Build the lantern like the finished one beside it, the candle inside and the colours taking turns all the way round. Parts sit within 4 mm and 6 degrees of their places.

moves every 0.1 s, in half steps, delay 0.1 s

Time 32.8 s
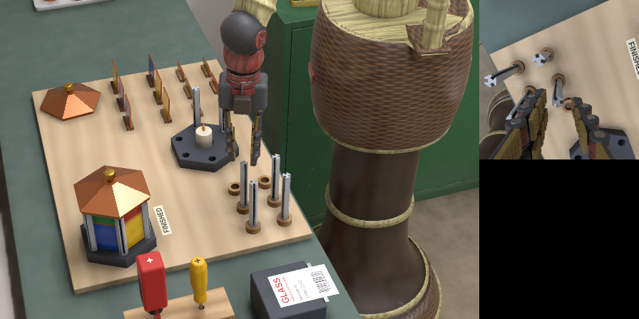C540 R499756562500600500400500506031e544612622

R504498505
hold
R502496504
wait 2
R503520502500504500500
R505544503
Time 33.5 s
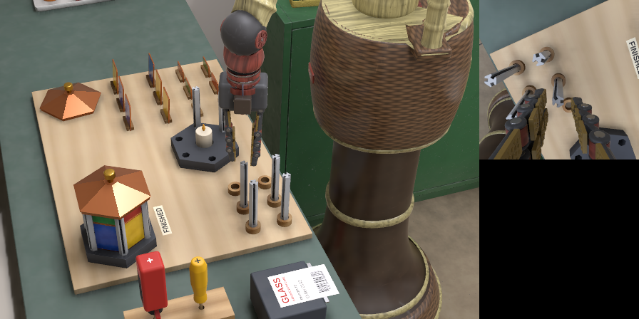C540 R499756562500600500400500506031e544612622

R505550503500504500500
R502536501
R503518502
hold
hold
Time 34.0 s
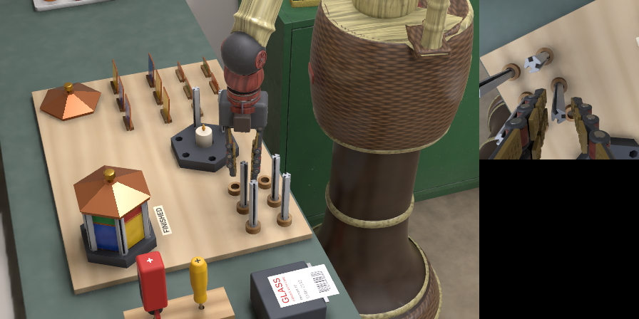C540 R500767562500600500400500509031e541618618

R502494504500500500470
hold
hold
hold
hold
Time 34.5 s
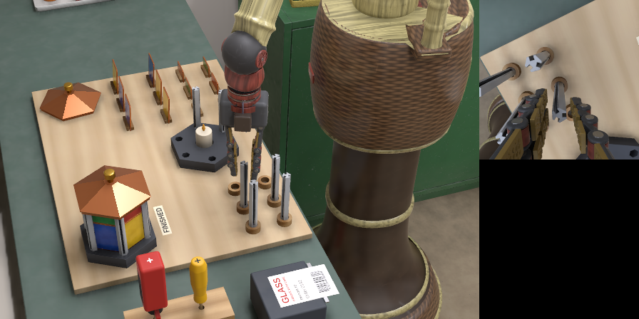C540 R500766562500600500400500509025e541618618

hold
hold
hold
R503494502
R503482502
